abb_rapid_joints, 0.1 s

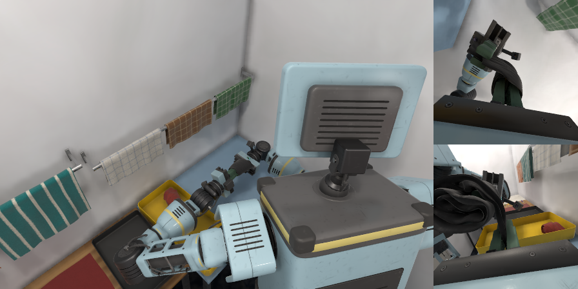R joints 64 -7 -38 54 111 -88 94, 437 152 203, -54 84 0, 84 54 1, 6. L joints 37 65 -46 131 -131 -7 -62, 421 131 262, 55 -83 8, 27 26 93, 6. Torso joints 463. Base. Camera -264 391 1099, 70 -17 -70, -21 -98 2
T_ROB_R: MoveAbsJ [64.3,-7.4,-38.4,53.8,111.5,-87.9,94.1], vmax, fine, tool0;
T_ROB_R: g_MoveTo 5.8;
T_ROB_L: MoveAbsJ [37.5,64.6,-46.1,130.9,-131.2,-6.6,-62.1], vmax, fine, tool0;
T_ROB_L: g_MoveTo 6.2;
Set_torso [463.4];
Set_base [0.0,0.0,0.0];

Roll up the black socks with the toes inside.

T_ROB_R: MoveAbsJ [64.4,-7.3,-38.4,54.2,111.4,-87.8,94.5], vmax, fine, tool0;
T_ROB_R: g_MoveTo 7.4;
T_ROB_L: MoveAbsJ [37.3,64.6,-46.0,131.0,-131.3,-6.6,-62.3], vmax, fine, tool0;
T_ROB_L: g_MoveTo 3.8;
